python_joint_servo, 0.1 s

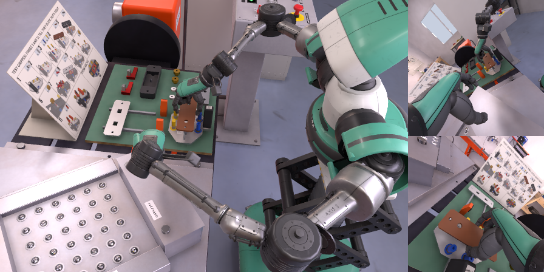R joints 85 63 -80 127 48 -76 70, 494 -172 83, 0 1 -100, 100 -4 0, 34, tips 15 12 124, 15 77 125, 6 45 63, -10 43 56, -22 42 50. L joints 100 48 -84 81 130 -68 -60, 561 117 178, 1 -21 -98, -4 98 -21, 67, tips 15 -6 125, 24 -88 126, 6 -88 125, -10 -40 66, -21 -39 59. Torso joints 199. Base. Camera 480 752 951, -4 -68 -73, -100 -2 7
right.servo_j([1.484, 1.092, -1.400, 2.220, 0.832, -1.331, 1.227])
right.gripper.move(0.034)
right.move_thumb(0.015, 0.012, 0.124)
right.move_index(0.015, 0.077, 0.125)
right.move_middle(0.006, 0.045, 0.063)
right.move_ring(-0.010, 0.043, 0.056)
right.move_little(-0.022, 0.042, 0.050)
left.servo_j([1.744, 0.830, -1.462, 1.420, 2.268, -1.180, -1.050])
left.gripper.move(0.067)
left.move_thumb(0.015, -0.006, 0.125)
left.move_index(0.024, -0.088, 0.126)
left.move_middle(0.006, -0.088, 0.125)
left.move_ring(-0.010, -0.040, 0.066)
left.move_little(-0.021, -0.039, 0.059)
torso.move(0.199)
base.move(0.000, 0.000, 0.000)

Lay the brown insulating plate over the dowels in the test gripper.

right.servo_j([1.462, 1.101, -1.407, 2.217, 0.813, -1.302, 1.235])
right.gripper.move(0.019)
right.move_thumb(0.015, 0.027, 0.122)
right.move_index(0.017, 0.062, 0.122)
right.move_ring(-0.010, 0.042, 0.056)
left.gripper.move(0.068)
left.move_ring(-0.010, -0.040, 0.065)
base.move(0.000, 0.000, -0.001)
